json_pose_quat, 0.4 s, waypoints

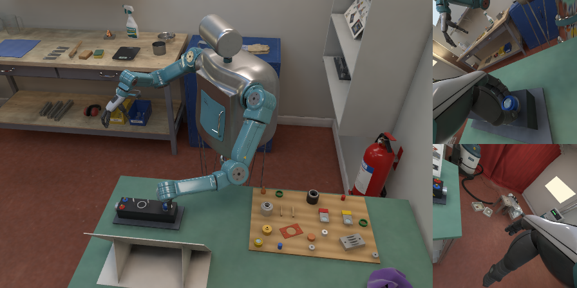R 472 -315 249, 0 0 -100, 100 0 0, 96, tips 15 -12 123, 21 106 124, 4 106 125. L 476 173 91, -1 0 -100, 12 99 0, 33, tips 16 -22 124, 25 -70 125, 6 -69 124. Base. Camera 866 1157 1283, -43 -64 -64, -83 56 -1
{"right": {"position": [0.472, -0.315, 0.249], "rotation": [0.000, 0.707, 0.707, 0.000], "gripper": 0.096, "thumb": [0.015, -0.012, 0.123], "index": [0.021, 0.106, 0.124], "middle": [0.004, 0.106, 0.125]}, "left": {"position": [0.476, 0.173, 0.091], "rotation": [0.004, -0.061, -0.998, -0.001], "gripper": 0.033, "thumb": [0.016, -0.022, 0.124], "index": [0.025, -0.070, 0.125], "middle": [0.006, -0.069, 0.124]}, "base": [0.000, 0.000, 0.000]}

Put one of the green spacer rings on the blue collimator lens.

{"left": {"position": [0.476, 0.173, 0.101], "rotation": [0.004, -0.059, -0.998, -0.001], "gripper": 0.041, "thumb": [0.016, -0.019, 0.124], "index": [0.025, -0.074, 0.125], "middle": [0.006, -0.075, 0.125]}}
